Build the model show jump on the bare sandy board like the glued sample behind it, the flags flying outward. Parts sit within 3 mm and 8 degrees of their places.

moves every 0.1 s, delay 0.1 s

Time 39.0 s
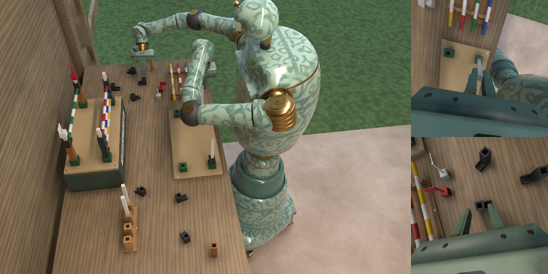C548 R424788618501587451400501500038e492718636 L499755557498599511599501512011e491724483

R500510493
R501505497
R501501499
hold
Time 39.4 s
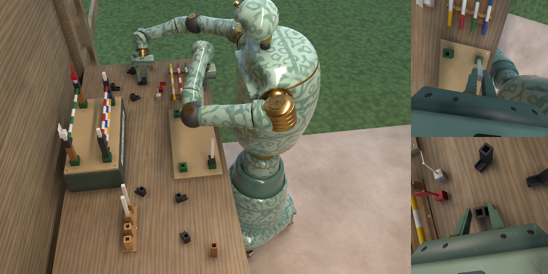C548 R424792616501587451400501500038e491720635 L499756557498599511599500512011e491724483

R500499500500500500476 L501500499500500500519
hold
hold
hold
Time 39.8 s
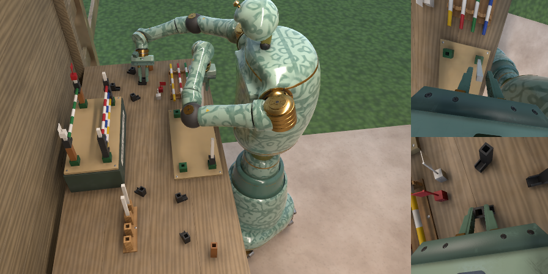C548 R424792616501587451400501500021e491720635 L499756557498599511599500512030e491725483

R501497500500500500492 L501497500
R501489499 L501489499e499494502
R503479498500499500500 L500479496
R511470490500494500500 L494471483500498500500
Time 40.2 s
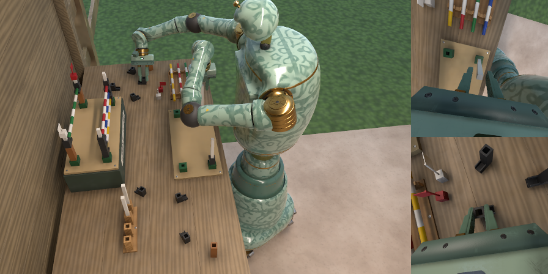C548 R424789616501587451400501500021e492717637 L499753557498599511599500512030e490721483

R520466482500488501500 L488469468501494500500
R524468479500484500500 L483475457501489500500
R524472480500482499500 L480483452501485500500
R524476481499481499500 L478489450501483500500e499492448
